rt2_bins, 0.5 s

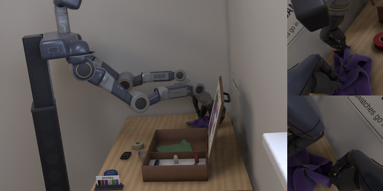R 722 -134 34, 0 0 -100, 99 17 0, 0, tips 16 42 123, 23 49 125, 3 47 125, -9 40 58, -21 40 53. L 684 -18 53, 0 0 -100, -74 67 1, 0, tips 14 -37 126, 19 -50 125, 4 -51 127, -13 -47 122, -28 -49 109. Base. Camera 4 -1852 696, 20 95 -25, 97 -23 -10

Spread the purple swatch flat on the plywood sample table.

0 127 128 157 128 128 128 255 128 128 128 128 128 128 128 128 128 127 129 126 128 128 127 127 128 155 128 128 128 255 128 128 128 128 128 128 128 128 128 128 128 128 128 128 128 128 128 128
